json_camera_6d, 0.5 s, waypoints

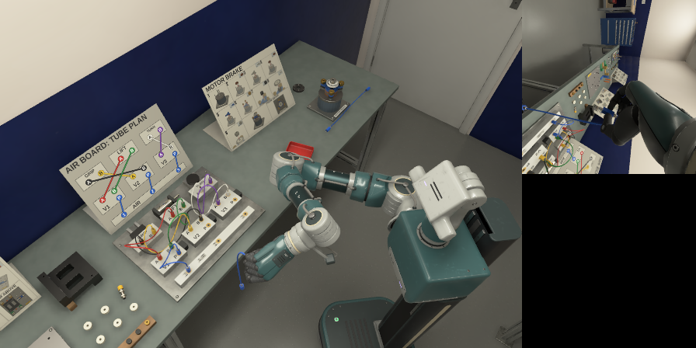R -33 230 1010, -69 11 71, -45 70 -55, 2, tips 18 34 106, 18 57 108, 6 45 62, -10 43 56, -22 42 51. Base. Camera 2100, 0 -62 -79
{"arm": {"position": [-0.033, 0.230, 1.010], "rotation": [0.563, 0.701, 0.437, -0.452, 0.704, -0.548], "gripper": 0.002, "thumb": [0.018, 0.034, 0.106], "index": [0.018, 0.057, 0.108], "middle": [0.006, 0.045, 0.062], "ring": [-0.010, 0.043, 0.056], "little": [-0.022, 0.042, 0.051]}, "base": [0.000, 0.000, 0.000]}

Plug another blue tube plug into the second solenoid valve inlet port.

{"arm": {"position": [-0.028, 0.223, 1.012], "rotation": [0.561, 0.704, 0.436, -0.451, 0.701, -0.552], "gripper": 0.000, "thumb": [0.018, 0.040, 0.103], "index": [0.021, 0.049, 0.104], "middle": [0.007, 0.045, 0.063], "ring": [-0.010, 0.043, 0.056], "little": [-0.021, 0.042, 0.051]}, "base": [-0.078, -0.075, 0.005]}
